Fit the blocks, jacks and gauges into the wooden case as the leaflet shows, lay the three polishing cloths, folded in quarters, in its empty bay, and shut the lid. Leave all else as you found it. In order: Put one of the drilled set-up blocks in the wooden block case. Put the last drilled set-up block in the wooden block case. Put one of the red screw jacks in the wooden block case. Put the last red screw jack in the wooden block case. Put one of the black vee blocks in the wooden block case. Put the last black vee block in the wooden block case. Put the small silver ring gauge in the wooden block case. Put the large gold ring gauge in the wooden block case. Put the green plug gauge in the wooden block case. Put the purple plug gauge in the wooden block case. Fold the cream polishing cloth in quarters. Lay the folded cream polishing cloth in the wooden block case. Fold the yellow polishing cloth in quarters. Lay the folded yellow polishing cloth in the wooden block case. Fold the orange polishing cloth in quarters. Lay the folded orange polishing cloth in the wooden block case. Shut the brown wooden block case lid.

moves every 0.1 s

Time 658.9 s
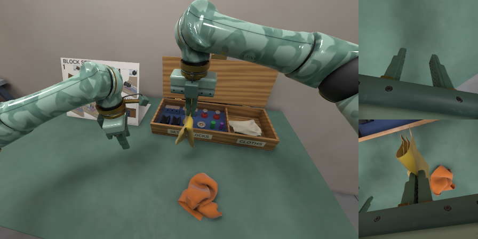C543 R510568329500600500598500481003e576525304 L455589320499600501525501403043e392553290 E500543

hold
hold
hold
hold
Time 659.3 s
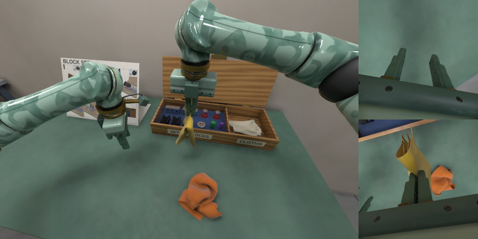C543 R510568329500600500598500481003e576525304 L455589320500600501525501403043e392553290 E500543

hold
hold
hold
hold
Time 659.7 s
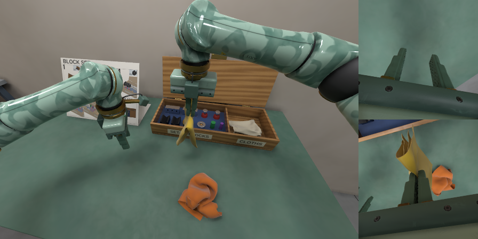C543 R510568329500600500598500481003e576525304 L455589320499600501525501403043e392553290 E500543

hold
hold
hold
hold
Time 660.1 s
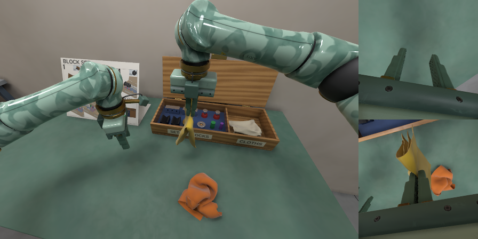C543 R510568329500600500598500481003e576525304 L455589320499600501525501403043e392553290 E500543

hold
hold
hold
hold
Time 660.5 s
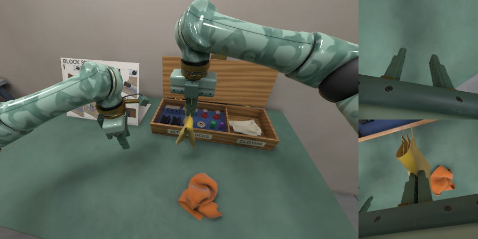C543 R510568329500600500598500481003e576525304 L455589320499600501525501403043e392553290 E500543

hold
hold
hold
hold
R511500510
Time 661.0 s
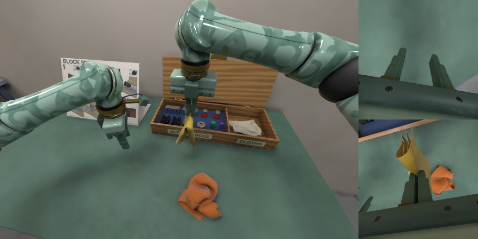C543 R510568329500600500598500481003e576525304 L455589320500600501525501403043e392553290 E500543

R522500520
R527501524
R527501525
R526501524
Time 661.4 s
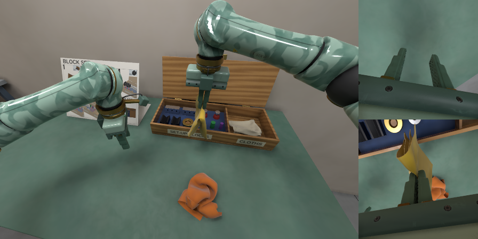C543 R522569340500600500598500481003e581527303 L455589320499600501525501403043e392553290 E500543

R526501523
R526501524
R526500524501499500500
R526500524e504509500
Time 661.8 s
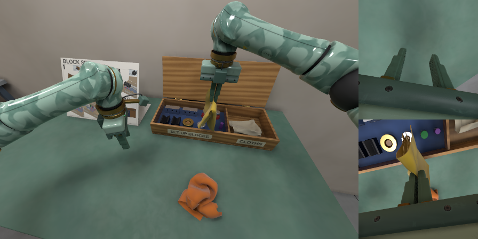C543 R533569350500600500598500482003e584529302 L455589320499600501525501403043e392553290 E500543

R525501524
R525502524500500500500
R526501524
R525501524
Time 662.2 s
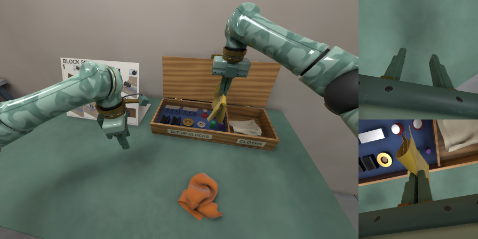C543 R545570361500600499598500482003e584532303 L455589320499600501525501403043e392553290 E500543

R525502522501500500500
R519510513
R514519504
R512524499
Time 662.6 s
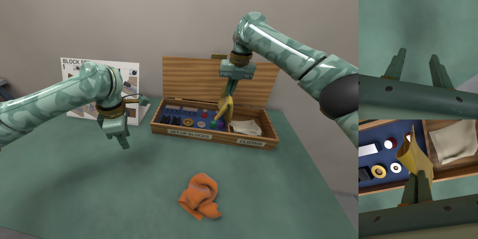C543 R553576366500600500598500482003e584535303 L455589320500600501525501403043e392553290 E500543

R511524498
R511524498
R511523498
R510518498501500501500
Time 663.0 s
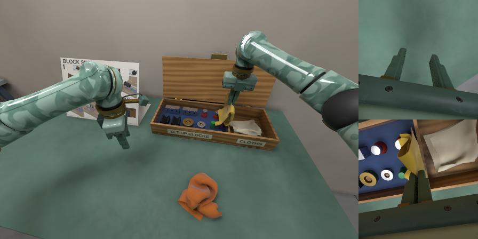C543 R558587365500600500598500482003e589542302 L455589320500600501525501403043e392553290 E500543

R509513498501500502500
R510510498500500502500
R509509498500500502500
R509510498501500502500
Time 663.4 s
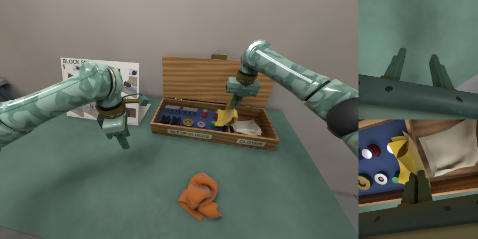C543 R561591364497600500598503482003e593546300 L455589320500600501525501403043e392553290 E500543

R510510498501500503500
R511508497500500503500
R512506497501500503500
R513506497501500504500
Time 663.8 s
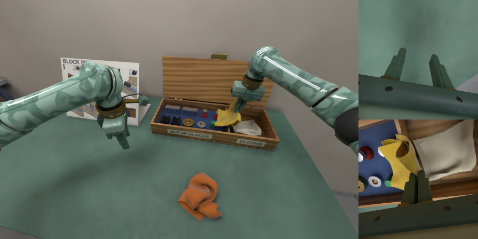C543 R567595363492600502598508483003e598549297 L455589320500600501525501403043e392553290 E500543

R513506497501500504500
R513506497500500503500
R513507497500500503500
R513506497501500504500
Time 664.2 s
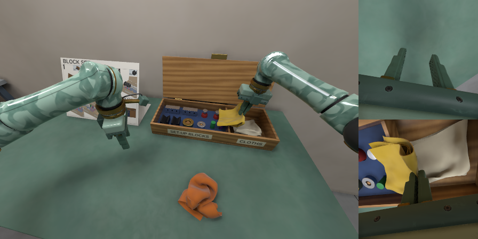C543 R572598362487599502598513483003e603551294 L455589320500600501525501403043e392553290 E500543

R513506497501500504500
R514506497501500503500
R513506498501500503500
R513506498501500504500
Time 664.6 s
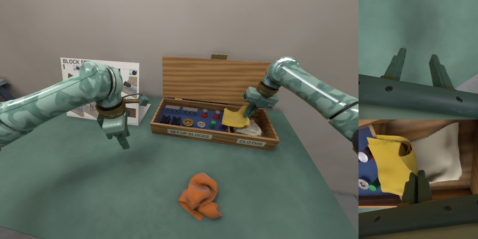C543 R578601361482598504597518483003e607554290 L455589320500600501525501403043e392553290 E500543

R513506497500500504500
R512507497500500503500
R510507498501500502500
R510508498501500502500
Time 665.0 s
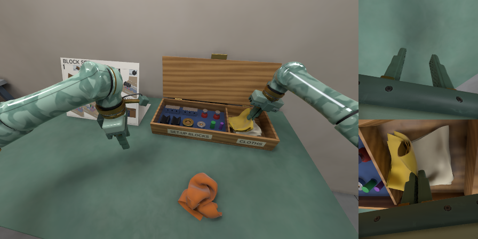C543 R583604360478597504596522483003e610556288 L455589320500600501525501403043e392553290 E500543

R510508497501500502500
R510507498501501503500
R509508498
R509508498500500502500
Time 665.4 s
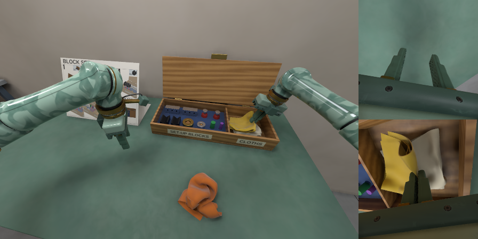C543 R587608359475597505595526483003e612558285 L455589320499600501525501403043e392553290 E500543

R510507498501500503500
R510508497501500503500
R510508497501500502500
R509508498500500502500
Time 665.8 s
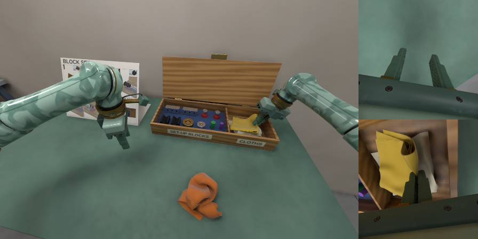C543 R591612358471596506594529483003e613560283 L455589320499600501525501403043e392553290 E500543

R509507498500500502500
R505504499
R502501499
hold
hold
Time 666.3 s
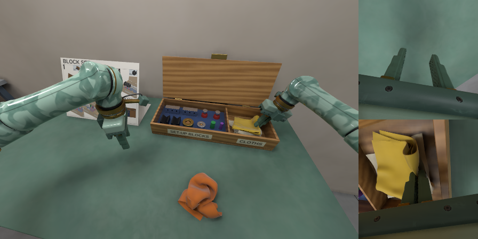C543 R593613358470595506594530483003e614561283 L455589320499600501525501403043e392553290 E500543

R500499500500500501510
R500498500500500501515
R500497499
R500497499
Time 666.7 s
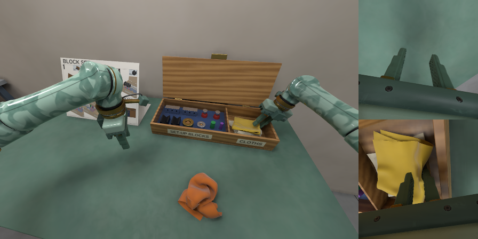C543 R594613358469595506594531483018e614561283 L455589320499600501525501403043e392553290 E500543

R502494499
R504491499
R505490499
R505489498500500500503
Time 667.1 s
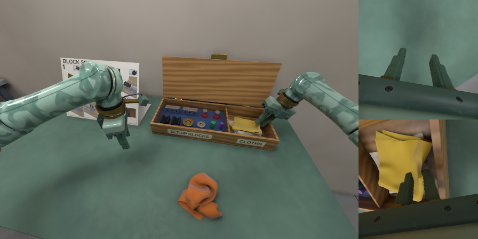C543 R595609358469595506593531483019e614559282 L455589320499600501525501403043e392553290 E500543

R505489498
R505489498
R505486499
R506482499500500499503
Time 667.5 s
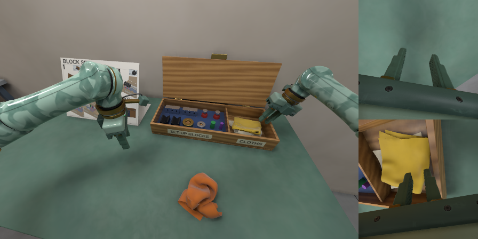C543 R597604357469595506593531483024e615557282 L455589320499600501525501403043e392553290 E500543

R506481498
R503480496500499499515
R490481491499500495500
R475481485498501490516
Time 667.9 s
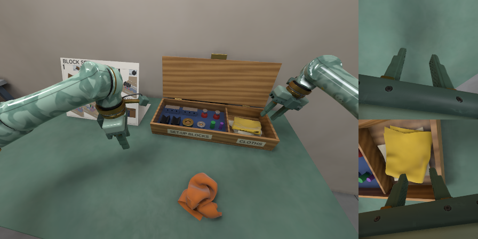C543 R595596355475597505595526483053e617553281 L455589320499600501525501403043e392553290 E500543

R468481482497501487500
R467480482497500486515
R467480482497500486500
R470482483497501487500
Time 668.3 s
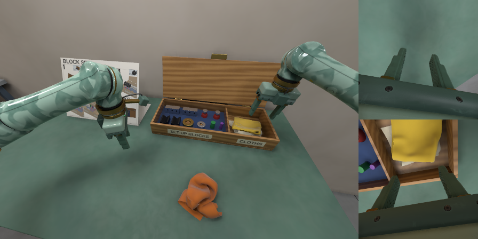C543 R581587347495600502598505481070e617547283 L455589320499600501525501403043e392553290 E500543

R481489489
R493496496498500498500
hold
hold
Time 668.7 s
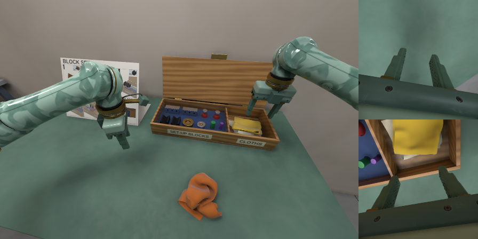C543 R578585346499600500598500481070e615544285 L455589320499600501525501403043e392553290 E500543

B499500500
B492501495
B480504487
B467507479
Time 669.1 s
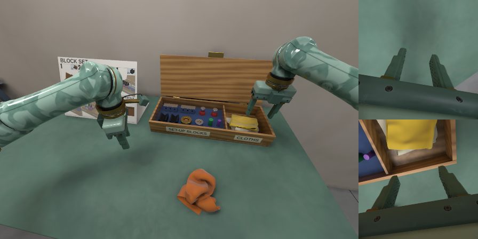C543 R578586345499600499598501481070e614544287 L455589319499600500525501403043e392553290 E500543

B455510472
B447512468
B444513465
B444513465
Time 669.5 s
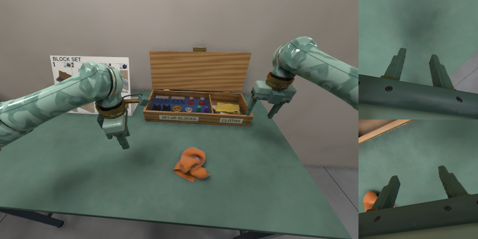C543 R578585346499600500598501481070e614544290 L455589320499600501525501403043e392553292 E500543

B447512467
B455510472
B467507479
B480504488
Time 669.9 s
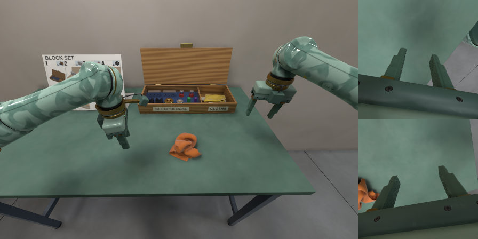C543 R578585346499600500598501481070e615544288 L455589320499600501525501403043e392553291 E500543

R500501502
hold
hold
hold
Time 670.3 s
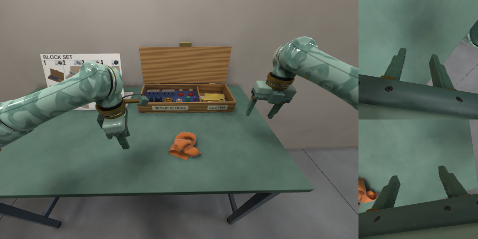C543 R578585346499600500598501481070e615544285 L455589320499600501525501403043e392553290 E500543

hold
hold
hold
R492503496500493500497
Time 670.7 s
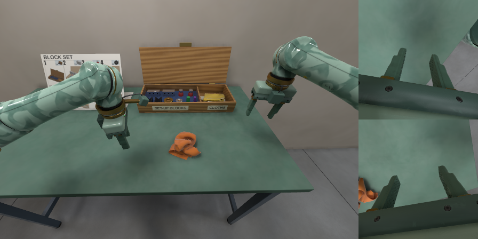C543 R578585345499600500598501482070e615544285 L455589320499600501525501403043e392553290 E500543

R484506493500486500495
R481507492500483500500
R482508493500483500500
R482508493500483500500
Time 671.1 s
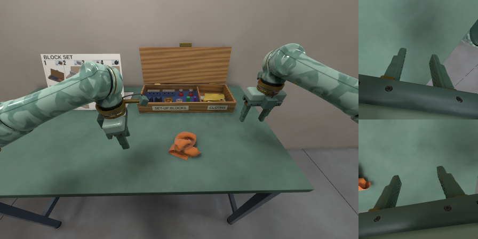C543 R571588343499600500600501504065e613546286 L455589320499600501525501403043e392553290 E500543

R481507492500483500496
R481507492500483500500
R481508493501483500497
R482508493501482500500
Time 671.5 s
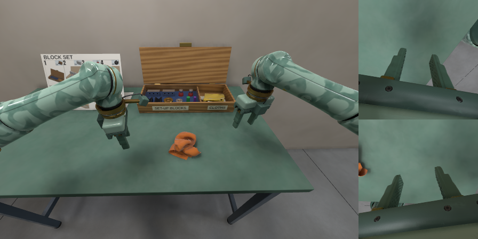C543 R562593340500600500594500533058e611550288 L455589320499600501525501403043e392553290 E500543

R482508492500483500500
R481507492500483500500
R481507492500483500496
R482507493500483500500
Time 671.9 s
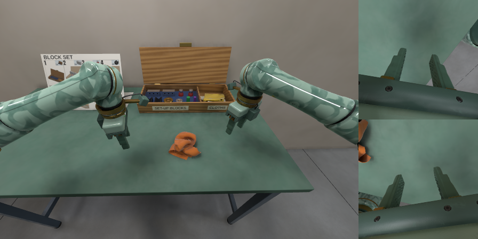C543 R554596336500600500583501556054e608553290 L455589320499600501525501403043e392553290 E500543

R482508493500483500500e490512505
R482508492500483500500e489513505
R482508492500483500495
R481507493501483500500
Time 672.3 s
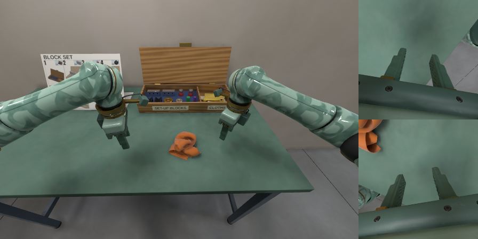C543 R546599333500600499566501576049e604558292 L455589320499600501525501403043e392553290 E500543

R481507493501483500500
R481507492500483500500
R482507492500483500496
R482508493500483500500
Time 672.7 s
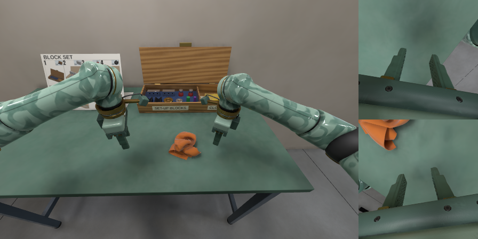C543 R538603330500600500544500590045e599561294 L455589320499600501525501403043e392553290 E500543

R482508493500483500497
R482507492500484500500
R481507492501484500500e485513503
R482507493501483500500
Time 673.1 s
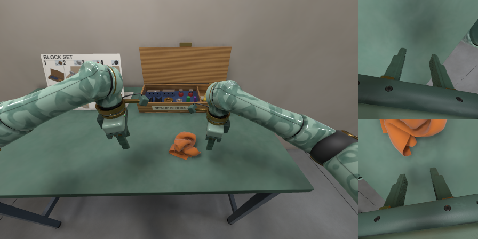C543 R529606327500600500520500598042e593566295 L455589320499600501525501403043e392553290 E500543

R483507493500484500500
R489504496500490500500
R496502498500497500497
R500500499
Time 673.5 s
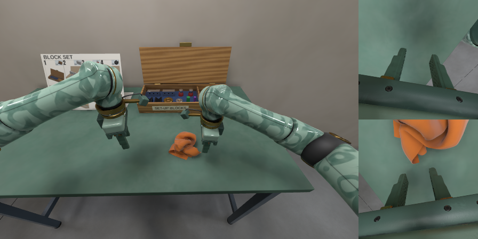C543 R526608326500600500508500600039e589569296 L455589320499600501525501403043e392553290 E500543

hold
hold
hold
R498503499500505500503
R496506498500511500504
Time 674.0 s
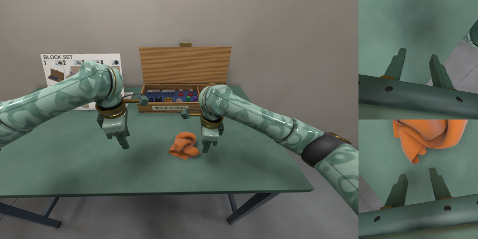C543 R525608326500600500511500599042e589569296 L455589320499600501525501403043e392553290 E500543

R495507497500513500500
R495507497501513500500
R495507498501513500500
R495507497500513500504e496505499
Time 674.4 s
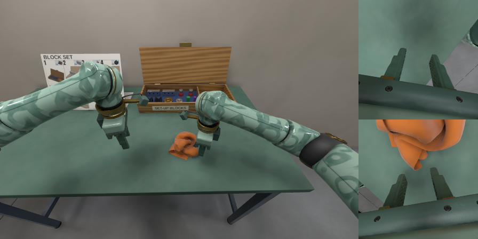C543 R523612325500600501530499595043e588569296 L455589320499600501525501403043e392553290 E500543

R495507497500513500500
R495507498500513500500
R497508499500509500500
R499509499
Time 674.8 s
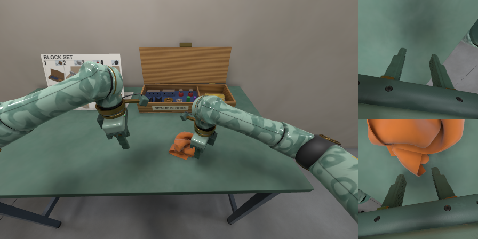C543 R521615324501600500546499589047e586571296 L455589320499600501525501403043e392553290 E500543

R500510499500501500500
R499509500500502500500
R499509500
R499509499500501500500
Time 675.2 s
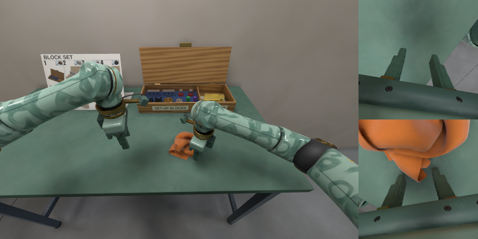C543 R521620324501600500548499588047e586574295 L455589320499600501525501403043e392553290 E500543

hold
R500501500
hold
hold
R500499500500499501494
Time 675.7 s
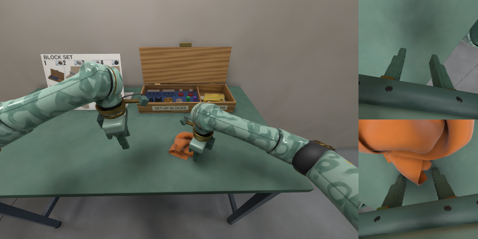C543 R521621324501600500549499587047e585575295 L455589320499600501525501403043e392553290 E500543

R500499501500499501489
R500500501500498501500
R499500500
R499500500500499500500
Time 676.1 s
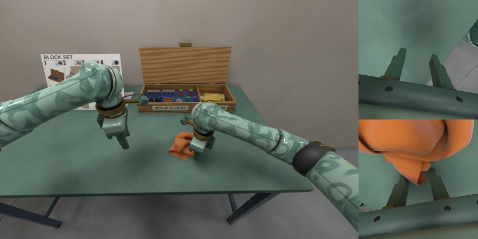C543 R521621325499600500547500588036e586575294 L455589320499600501525501403043e392553290 E500543

hold
R500499499500500500492
R500499499
hold
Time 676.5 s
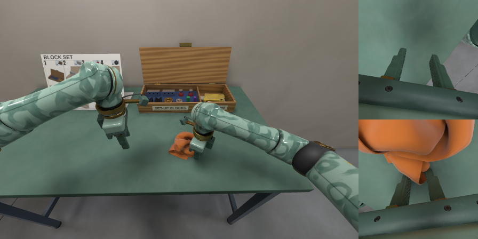C543 R521621325500600500546500589028e585575294 L455589320499600501525501403043e392553290 E500543

hold
R500500500500500500496
hold
hold
R500499499
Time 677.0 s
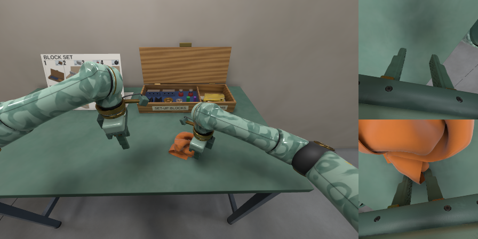C543 R521621325500600500546500589024e585575294 L455589320499600501525501403043e392553290 E500543

R500499499501500500494
hold
R500500500500500500500
hold
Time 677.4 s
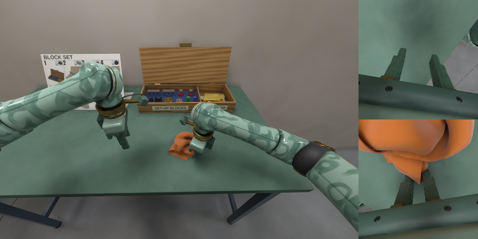C543 R521621325500600501546500589018e585575294 L455589320499600501525501403043e392553290 E500543

R500499499500500500494
R500499499
hold
hold
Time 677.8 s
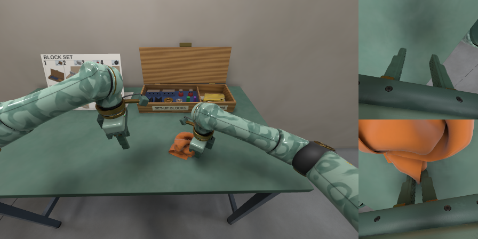C543 R521621325500600501546500589012e586575294 L455589320499600501525501403043e392553290 E500543

R500500500500500500496
hold
hold
R500500499500500500495
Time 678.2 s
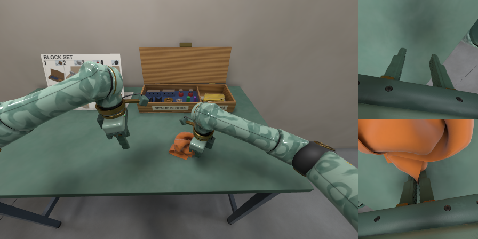C543 R521621325500600501546500589002e585575294 L455589320499600501525501403043e392553290 E500543

hold
hold
hold
R501493500
R501487501
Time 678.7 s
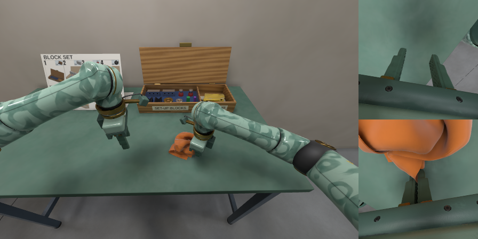C543 R521619325499600501546500589002e586575295 L455589320499600501525501403043e392553290 E500543

R501485501
R501485501499499499500e499492504
R501485501
R501485501
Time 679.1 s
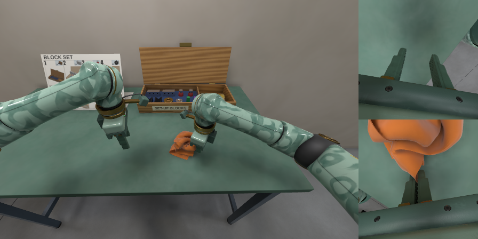C543 R521613326500600500546500589002e586571296 L455589320499600501525501403043e392553290 E500543

R502483503500499500500
R504480506500497500500
R505480507500496500500
R505480507500495500500
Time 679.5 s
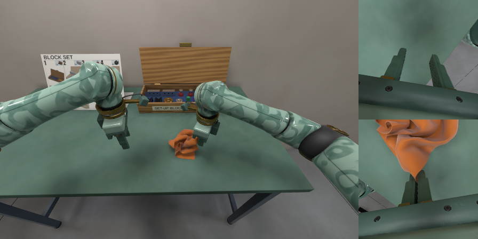C543 R523605328500600500542500591002e587565298 L455589320499600501525501403043e392553290 E500543

R505480507500495500500
R504480506500496500500
R504480506500496500500
R504480507500496500500
